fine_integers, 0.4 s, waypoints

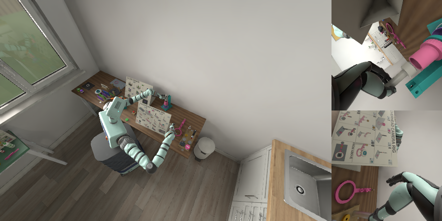R 567 -323 237, 56 -9 -82, 36 92 14, 81, tips 13 -9 104, 18 87 105, 4 88 106. L 745 111 228, 96 -18 -22, 19 98 1, 13, tips 14 -26 105, 17 -51 106, 4 -51 106. Base. Camera 159 -731 1370, 33 47 -82, 83 -55 2
56704,-32320,23744,5283,24767,348,8060,1301,-864,10361,1798,8730,10488,368,8780,10558,74521,11122,22821,1773,17886,-1238,1278,1397,-2583,10467,1745,-5135,10572,409,-5107,10583,0,0,0

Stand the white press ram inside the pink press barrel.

56692,-32336,23759,5282,24765,348,8006,1309,-820,10352,1789,8696,10508,371,8791,10556,74537,10817,21025,1803,17726,-1193,21,1434,-3831,10134,1691,-4333,10264,360,-4684,10354,5,-6,0
